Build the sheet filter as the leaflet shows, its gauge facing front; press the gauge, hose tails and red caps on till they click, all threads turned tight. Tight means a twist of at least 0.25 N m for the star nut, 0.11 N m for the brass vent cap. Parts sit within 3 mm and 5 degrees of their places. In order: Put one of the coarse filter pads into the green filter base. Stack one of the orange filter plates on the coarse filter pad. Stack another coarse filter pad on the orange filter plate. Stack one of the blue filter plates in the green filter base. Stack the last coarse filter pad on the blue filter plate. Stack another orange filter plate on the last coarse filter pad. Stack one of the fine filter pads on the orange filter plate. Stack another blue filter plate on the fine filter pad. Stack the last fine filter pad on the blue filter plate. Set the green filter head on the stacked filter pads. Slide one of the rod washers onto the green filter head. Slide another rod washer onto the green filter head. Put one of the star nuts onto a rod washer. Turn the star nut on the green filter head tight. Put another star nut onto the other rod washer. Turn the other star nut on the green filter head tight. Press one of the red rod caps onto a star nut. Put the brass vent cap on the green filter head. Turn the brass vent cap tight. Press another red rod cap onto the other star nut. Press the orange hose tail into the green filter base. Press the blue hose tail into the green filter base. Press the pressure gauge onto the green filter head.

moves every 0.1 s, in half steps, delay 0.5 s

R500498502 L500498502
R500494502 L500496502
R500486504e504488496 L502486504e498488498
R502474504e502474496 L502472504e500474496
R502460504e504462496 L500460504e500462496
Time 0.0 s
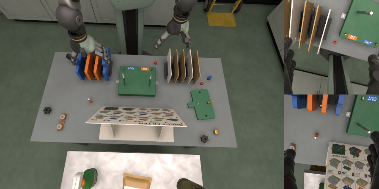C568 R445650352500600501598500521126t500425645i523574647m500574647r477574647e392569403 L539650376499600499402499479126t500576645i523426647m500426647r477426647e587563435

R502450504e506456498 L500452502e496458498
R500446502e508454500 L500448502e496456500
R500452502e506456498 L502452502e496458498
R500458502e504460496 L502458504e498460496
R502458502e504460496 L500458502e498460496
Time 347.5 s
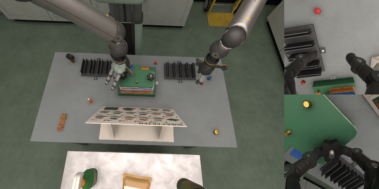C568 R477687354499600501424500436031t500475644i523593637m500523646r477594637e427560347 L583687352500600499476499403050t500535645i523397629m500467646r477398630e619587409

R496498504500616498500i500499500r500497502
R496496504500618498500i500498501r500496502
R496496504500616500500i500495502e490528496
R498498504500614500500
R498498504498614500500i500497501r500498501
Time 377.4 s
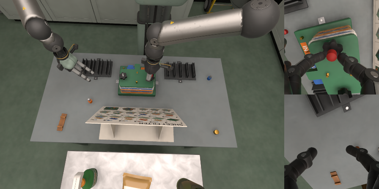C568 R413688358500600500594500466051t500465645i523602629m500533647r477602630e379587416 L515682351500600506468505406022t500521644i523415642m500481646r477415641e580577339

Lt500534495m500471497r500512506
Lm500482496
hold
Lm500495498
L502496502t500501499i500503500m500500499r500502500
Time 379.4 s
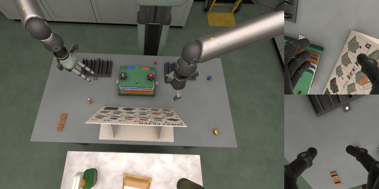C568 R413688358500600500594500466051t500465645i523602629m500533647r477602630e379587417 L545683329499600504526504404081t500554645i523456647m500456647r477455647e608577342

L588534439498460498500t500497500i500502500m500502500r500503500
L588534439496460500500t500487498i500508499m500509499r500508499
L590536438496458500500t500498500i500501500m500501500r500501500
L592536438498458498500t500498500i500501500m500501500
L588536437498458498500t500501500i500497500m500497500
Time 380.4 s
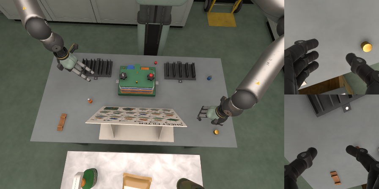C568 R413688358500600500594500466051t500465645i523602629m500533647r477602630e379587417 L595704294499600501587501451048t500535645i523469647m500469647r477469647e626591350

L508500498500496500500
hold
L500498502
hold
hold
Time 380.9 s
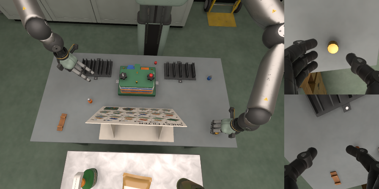C568 R413688358500600500594500466051t500465645i523602629m500533647r477602630e379587417 L612711282500600499597500476050t500535645i523467646m500467647r477467647e620600348

L500514502t500499500i500501500m500502500r500502500
L500528502t500496500i500505500m500505500r500505500
L500534502
L500530502t500495500i500505500m500505500r500505500
L502528504t500496500i500504500
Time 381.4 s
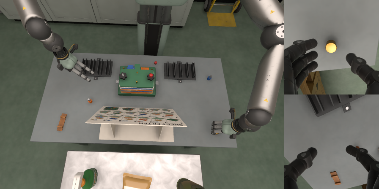C568 R413688358500600500594500466051t500465645i523602629m500533647r477602630e379587417 L612711282500600499597500477050t500535645i523467646m500467647r477467647e619601347

L502524502t500498500i500501500
L500514504t500490498i500505499m500506499r500506499
Lt500498500i500501500m500501500r500501500
Lt500494499i500503499m500503499r500503499
Lt500502501i500499500m500498500r500498500
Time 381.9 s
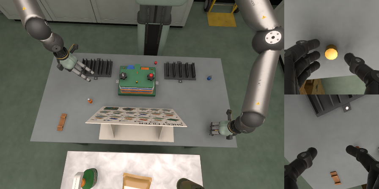C568 R413688358500600500594500466051t500465645i523602629m500533647r477602630e379587417 L612719282500600500597500477041t500531645i523472646m500473647r477472647e614606347

Lt500500501i500501500m500501500r500502500
Lt500497501i500504501m500504501r500504501
Li500507501m500504501
Lt500495500i500505500m500504500r500505500
Lt500495500i500505500m500505500r500506500
Lt500495500i500504500m500505500
Lt500499500i500501500m500501500r500501500
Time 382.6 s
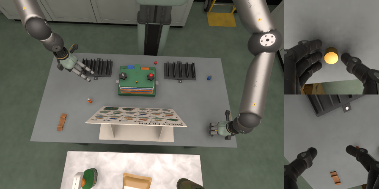C568 R413688358500600500594500466051t500465645i523602629m500533647r477602630e379587417 L612721282500600499597500477033t500526644i523475646m500476646r477476646e612609346

Lt500495498i500501499m500503498r500502498
Lt500491496i500503498m500506497r500503498
Lt500488495i500505498m500507497r500505498
Lm500508498
Lt500491497m500510497r500503499
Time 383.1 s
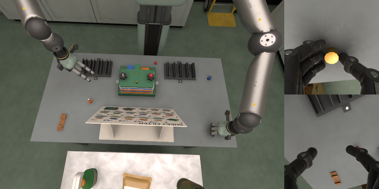C568 R413688358500600500594500466051t500465645i523602629m500533647r477602630e379587417 L612721282500600499597500477023t500521645i523482647m500480647r477483647e612609346

Li500502500m500512497
Lr500502500
Lm500513496
L500496504i500501500
L496480508
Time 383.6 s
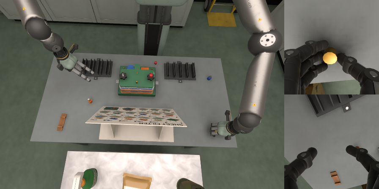C568 R413688358500600500594500466051t500465645i523602629m500533647r477602630e379587417 L612721282500600499597500477021t500517643i523486645m500479647r477487645e612609346

L487460515500496500500e528462503
L461454532500488500500e540454508
L434454551500482500500
L418454561500478500500
L411454568500476502500
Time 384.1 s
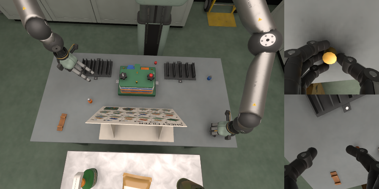C568 R413688358500600500594500466051t500465645i523602629m500533647r477602630e379587417 L612721282500600499597500477021t500517643i523488645m500478647r477490645e612609346

L409456568500476502500
L411456568502476500500
L408456566502476502500e490488492
L410458566500476502500e484488489
L411456568500476500500e477492487
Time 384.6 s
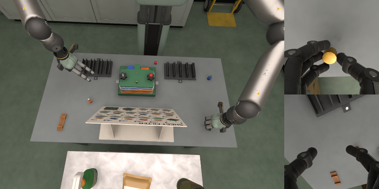C568 R413688358500600500594500466051t500465645i523602629m500533647r477602630e379587417 L599710291500600499599500489021t500517643i523489645m500478647r477490645e624599350

L409456570502476500500e465492481
L410456566502476502500t500493498i500501500m500514496r500501500e455470476
L407456568500474502500e441454470
L410456566500474500500e433452471
Re500498496 L411456568502476502500e425452475
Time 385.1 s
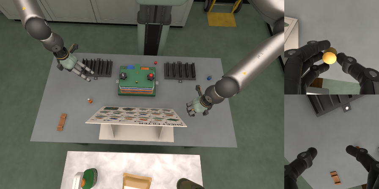C568 R413688358500600500594500466051t500465645i523602629m500533647r477602630e379587416 L573698308499600498599501512021t500517643i523489645m500478647r477490645e626595350

L413456567502476502500t500491498e421446479
L411456568500474500500e415454481
L409456568500474500500e407454488
L409456568502476502500t500492497m500512496e404458496
L411454568500476502500t500494498m500512497e404468502
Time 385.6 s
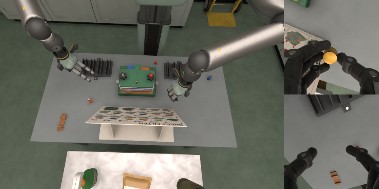C568 R413688358500600500594500466051t500465645i523602629m500533647r477602630e379587416 L546686326499600498594502535020t500517644i523489645m500479647r477491645e613586343

L411458568500474500500t500495499i500499501m500511497r500499501e400462508
L411472570500472500500t500497499i500498501m500510497r500498501e394470514
L414492563500470502500i500498501e404500514
L442534544500472502500t500498499i500498501m500508498r500498501e430536507
L473568521500476502500r500498500
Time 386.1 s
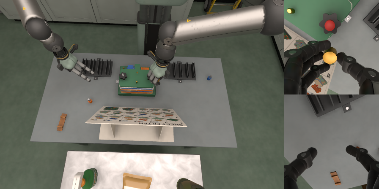C568 R413688358500600500594500466051t500465645i523602629m500533647r477602630e379587416 L521675344498600499583502555020t500517645i523490645m500479647r477491645e589573339

L496568506500484502500t500498499i500498500m500507498e484562497
L504550502500492502500e496550496
L504526502t500496499m500508498
Lt500493498i500501500m500509498r500501500
Lt500490497i500503500m500510497r500502500
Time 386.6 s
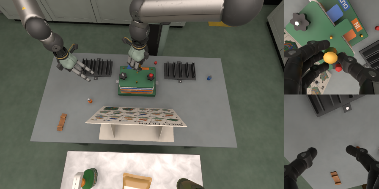C568 R412688359500600500594500466051t500465645i523602629m500533647r477602630e379587416 L497672360499600498566502575021t500519645i523488646m500479647r477489646e563571342

hold
Lt500492497m500509497
L504498498502498502500t500495498i500499500m500509497
L504500498t500497499m500508498r500499500
L502504500502500502500t500498499i500498500r500498500
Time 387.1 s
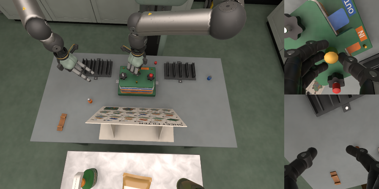C568 R413688358500600500594500466051t500465645i523602629m500533647r477602630e379587416 L497684360498600499560502580021t500520645i523486646m500480647r477488646e561581341

L502506502i500498500m500507498
L502508502
L502508502t500495498m500508497
L502510504t500492498i500501500m500509497r500501500
L502512502t500491497i500502500m500510497r500502500
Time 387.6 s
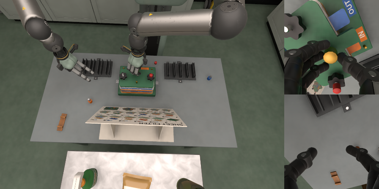C568 R413688358500600500594500466051t500465645i523602629m500533647r477602630e379587416 L497684360497600499559502580021t500519645i523488646m500480648r477489645e562581341

L502508502t500490497i500503499
Lt500491497
Lt500493498i500501500m500509498
Lt500494498i500499500m500508497
L502498500500508500500t500496499i500498501m500508498r500499501
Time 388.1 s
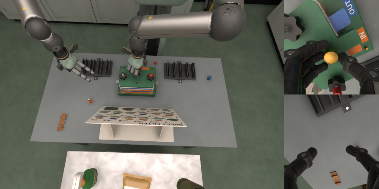C568 R413688358500600500594500466051t500465645i523602629m500533647r477602630e379587416 L497686360497600500560502580021t500519645i523486646m500480647r477488646e562583341

L502498500500546500500m500507498
L502500500500586500500t500497499r500498500e488472504
L502500500500606500500i500499500
L500498500500608500500t500497499i500499500m500506498
L500498500500610500500e480468509
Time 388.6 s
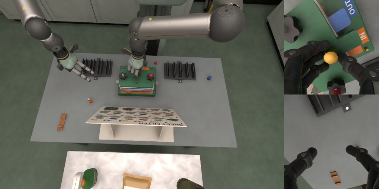C568 R413688358500600500594500466051t500465645i523602629m500533647r477602630e379587416 L497687360497600500560502580021t500519645i523488645m500480647r477490645e562584341

L502500502500608500500t500494498m500507498
L502500502500612502500t500492498i500501500m500508498r500501500e476464513
L500498502500612500500t500492497i500502499
L500498502500608500500t500492497m500509497r500502499e482490509
L500498502500606500500t500493498r500501500e496506500
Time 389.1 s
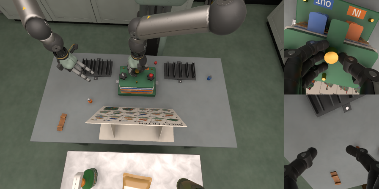C568 R413688358500600500594500466051t500465645i523602629m500533647r477602630e379587416 L496688360498600502600502508022t500520645i523487646m500481647r477488646e559578342

L500498504500610502500e494502502
L500498504500610502500e494504502
L500498504500610500500e492504502
L500498504500610500500t500494498i500499501m500508498e492504502
L500498504500610500500e496506500
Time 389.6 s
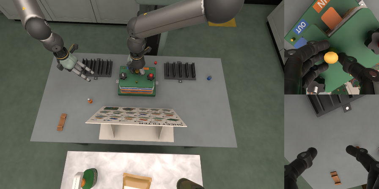C568 R413688358500600500594500466051t500465645i523602629m500533647r477602630e379587416 L496688360500600502557502418021t500519645i523488645m500480647r477489645e554570345

L502498504500612500500t500495498r500499500e494500502
L502498504500608502500m500507498e498506500
L502498504498608502500t500496499
L502500504498610500500e498502500
L502498504500610500500e498508500
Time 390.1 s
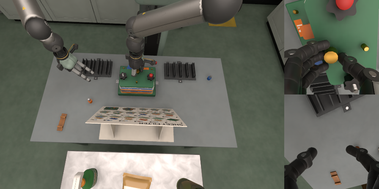C568 R413688358500600500594500466051t500465645i523602629m500533647r477602630e379587416 L496688360501600501459501409021t500519645i523487645m500480647r477489646e553570345

L502498504500608500500e504504498
L504500502500610500500i500499500e502496500
L504498502500610500500e506498498
L504498502500610500500t500497499r500499500
L504500502500608502500e506498498
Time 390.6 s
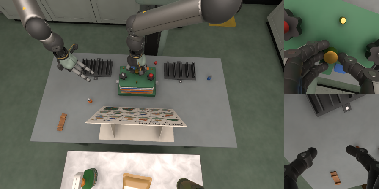C568 R413688358500600500594500466051t500465645i523602629m500533647r477602630e379587416 L496688360500600498401500489021t500519645i523487646m500480648r477488646e553571345

L502498502500610502500e502500500
L502498502500608500500t500496499m500508498
L502498502498602500500t500495498i500501500m500509497r500501500
L502500502500566500500
hold
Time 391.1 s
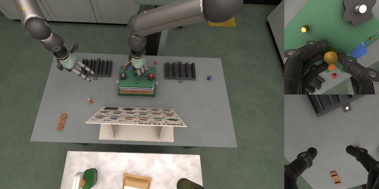C568 R413688358500600500594500466051t500465645i523602629m500533647r477602630e379587416 L496688360499600498440501580022t500519645i523486646m500480648r477488646e553569345

Lm500508498
L502498502500500502500
Lm500509498
Lm500509497
Lt500496499m500507498
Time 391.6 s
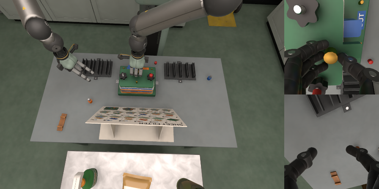C568 R413688358500600500594500466051t500465645i523602629m500533647r477602630e379587416 L496688360497600499515501599021t500519645i523487646m500480647r477488646e552566346

Lt500499500m500502499
Lt500501500m500499500
Li500499500r500499500
Lt500501500i500498500m500499500r500498500
Lt500501500m500499500
Lt500503500i500496500m500497500r500496500
Lt500507499i500491500m500494499r500491500
Lt500507499i500490500r500489500
Lt500505500m500497500r500490501
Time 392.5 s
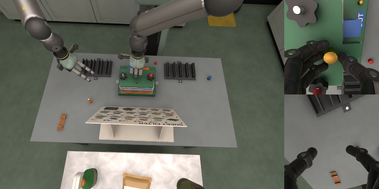C568 R413688358500600500594500466051t500465645i523602629m500533647r477602630e379587416 L496688360497600500516501599024t500520645i523486646m500478648r477487646e553565346

Li500495501m500500499
Lm500501500
L502498502500492500500
L502498500500454498500
L502498500500412498500
L500500502500394500500
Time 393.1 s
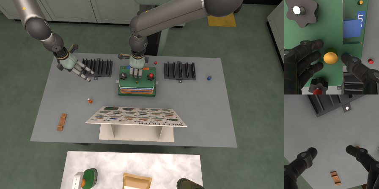C568 R413688358500600500594500466051t500465645i523602629m500533647r477602630e379587416 L496688360497600500516501599036t500527645i523477646m500473647r477477646e553566346

L500498502502390500500
L500498502502390500500
L502498502502390500500
L502498502500392500500
L500498502500390498500
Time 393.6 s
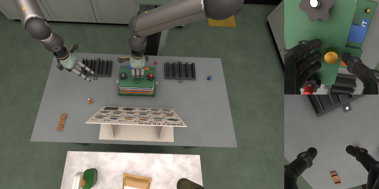C568 R413688358500600500594500466051t500465645i523602629m500533647r477602630e379587416 L496688360498600499482500598036t500528645i523474647m500474647r477474647e554568345

L500500502500390500500
L502500500500390500500
L504498500500392500500
L502498502500390500500e502518498
L502500502500392500500e496498500
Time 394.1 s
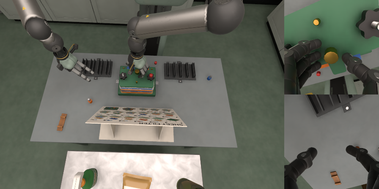C568 R413688358500600500594500466051t500465645i523602629m500533647r477602630e379587416 L496688360499600500406499534036t500528645i523474647m500474647r477474647e558578342

L504500502500392500500
Re500500496 L504498502500390500500e498500500
Re500504498 L504498502500390500500e496498500
Re500504498 L502498502500388500500e492492502
L504498502500390500500
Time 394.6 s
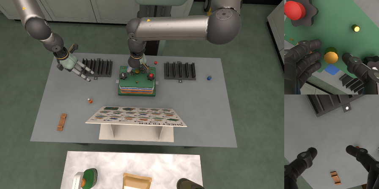C568 R413688358500600500594500466051t500465645i523602629m500533647r477602630e379587416 L496688360499600500423499436036t500528645i523474647m500474647r477474647e561587341

Re500502498 L504498502500390500500e498500500
L504500502500392500500e496496500
L502498502500388500500e498502500
L502498504500388500500e498502500
L502498504500390500500e496500500
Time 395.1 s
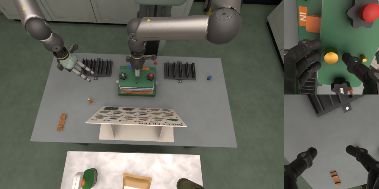C568 R413688358500600500594500466051t500465645i523602629m500533647r477602630e379587416 L496688360499600500515500401036t500528645i523474647m500474647r477474647e561586341

L502498502500392500500e496494500
L502500502500390500500
L502500504500390500500e500508500
L502498504500390500500e496500500
L502498504500400500500
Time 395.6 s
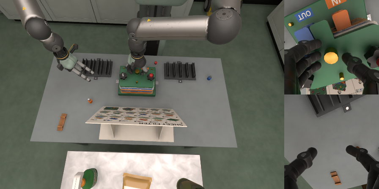C568 R413688358500600500594500466051t500465645i523602629m500533647r477602630e379587416 L497688360499600500593501464036t500528645i523474647m500474647r477474647e561586341

L502498502500434500500
hold
hold
hold
Lt500496500i500504500m500504500r500504500
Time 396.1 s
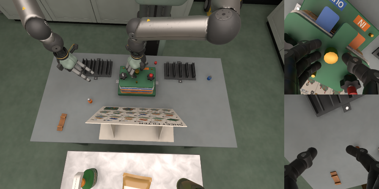C568 R413688358500600500594500466051t500465645i523602629m500533647r477602630e379587416 L497688360499600500579500561036t500528645i523474647m500474647r477474647e561587341

Lt500492500i500508500m500508500r500507500
Lt500489500i500511500m500511500r500510500
Lt500494500i500506500m500506500r500505500
Lt500494500i500505500m500501500r500505500
Lt500497498i500501499m500504498r500501499
Lt500492497i500503499m500507498r500503499
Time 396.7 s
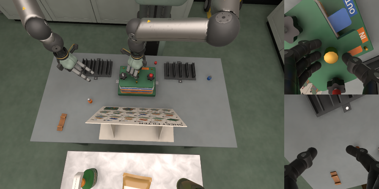C568 R413688358500600500594500466051t500465645i523602629m500533647r477602630e379587416 L497688360500600500559500581035t500527645i523475647m500474647r477475647e562589341

Lt500488495i500505498m500510497r500504498
L500500502500524500500t500488495i500505498e494490502
L500498502500568502500t500487495i500505498m500511497r500504499
L500498500500600502500t500488496e490466502
L500498500500608500500
L500498500498612500500
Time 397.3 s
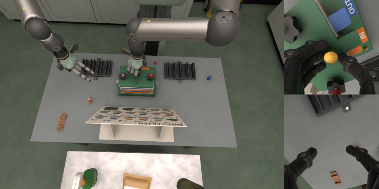C568 R413688358500600500594500466051t500465645i523602629m500533647r477602630e379587416 L497688360500600500559500581022t500519645i523485646m500480647r477484646e562589341

L500498502500610500500t500489496
L500498502500610500500e486464507
L500498502500610502500
L500498502500614500500e480462511
L500498504500612500500m500513496r500501500
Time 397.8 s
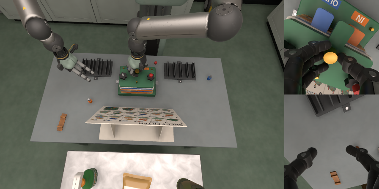C568 R413688358500600500594500466051t500465645i523602629m500533647r477602630e379587416 L497688360499600500595501530020t500518645i523490644m500479647r477489645e560583341

L500498504500610500500
L500498504500612500500e490488506
L500498504500610500500e496500502
L500498504500608500500e498502500
L502498504500610500500e494500502
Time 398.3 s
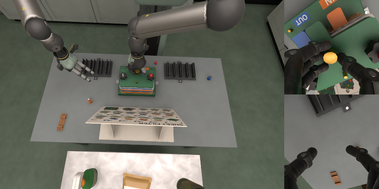C568 R413688358500600500594500466051t500465645i523602629m500533647r477602630e379587416 L497688360499600500574501432020t500518645i523491644m500479647r477489645e556574343

L502498504500610500500e496496502
L502498504500610500500e502506498
L502498504500612500500e498504500
L502498504500610500500e502504498
L502498504500610500500
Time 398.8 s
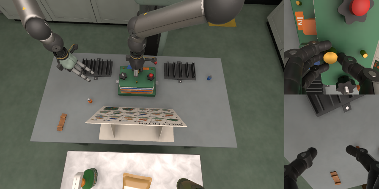C568 R413688358500600500594500466051t500465645i523602629m500533647r477602630e379587416 L496688360499600500479500402020t500518645i523491644m500479647r477490645e554570344

L502498504500610500500e498500500
L504496504498610502500e504506498
L504498502500610502500e504504498
L504498502500612500500e500498500
L504498502498610500500e496496502
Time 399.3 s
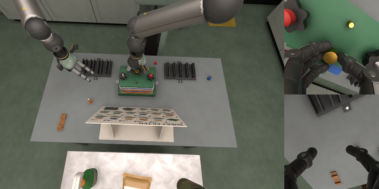C568 R413688358500600500594500466051t500465645i523602629m500533647r477602630e379587416 L496688360499600500405499468020t500518645i523491644m500479647r477490645e554570345

L502498502498608500500e502504498
L502498500500610500500e498502500
L502498500500608500500
L502498500500584502500
L502498500500540500500
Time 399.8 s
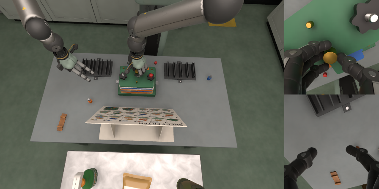C568 R413688358500600500594500466051t500465645i523602629m500533647r477602630e379587416 L496688360499600501425499566020t500517645i523491644m500479648r477490645e554570345

L500498500500510500500
L500498500
hold
Lt500494498m500507498
Lt500499500m500501500
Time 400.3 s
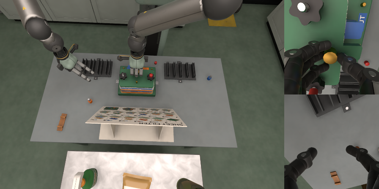C568 R413688358500600500594500466051t500465645i523602629m500533647r477602630e379587416 L496688361499600500511500599020t500517645i523491644m500479648r477490645e552568346

Lt500501500i500499500m500499500r500499500
hold
Lt500500499i500498500m500499500r500498500
L502498502t500501499i500498500m500498500r500498500
Lt500504499i500494500m500495499r500494500
Lt500509499i500488501m500493499r500488501
Lt500509500i500487502m500496499r500488502
Lt500505501m500499500
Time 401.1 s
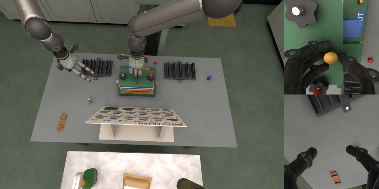C568 R413688358500600500594500466051t500465645i523602629m500533647r477602630e379587416 L496688360499600500516500599024t500520645i523490644m500478648r477489645e552567346

Lm500501500r500495501
Li500497501
L502498502500474500500
L502498502500430500500r500499500
L502500502500402500500
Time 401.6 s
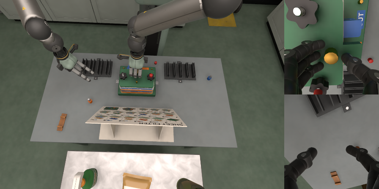C568 R413688358500600500594500466051t500465645i523602629m500533647r477602630e379587416 L496688360499600500516500599037t500527644i523478645m500473647r477478646e552567346

L502500500500394500500
L500498500500390500500
L500498502500388500500
L502500502498392500500
L502500502498392500500
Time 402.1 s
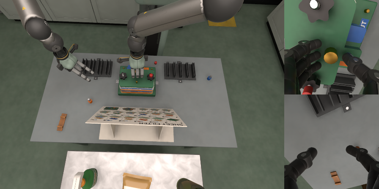C568 R413688358500600500594500466051t500465645i523602629m500533647r477602630e379587416 L496688360499600500481500598037t500528645i523474647m500473647r477475646e553569345

L502498502500390500500
L502498502500390500500
L502500500500390500500
L502500502500390500500e502518498
L504500502500390500500e498498500
